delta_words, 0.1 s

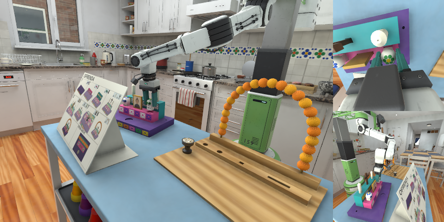R -68 247 896, 8 99 12, 84 0 -55, 41. Base. Camera 375, 2 30 95, 100 -6 0

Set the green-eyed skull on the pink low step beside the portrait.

R down 6 tipaway 0 close 10 B500500500
